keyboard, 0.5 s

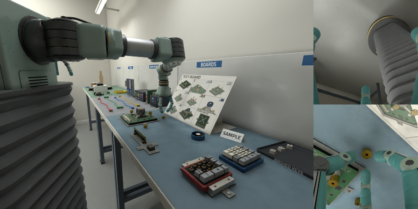R 40 243 914, 0 100 0, 57 0 -82, 31, tips 0 -24 146, 20 12 146, -20 12 146. L -554 17 861, 0 100 0, 100 0 -1, 142, tips 0 82 147, 71 -41 147, -71 -41 147. Base. Camera 300, 0 22 97, 100 1 0

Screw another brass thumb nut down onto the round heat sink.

R> f27 s1
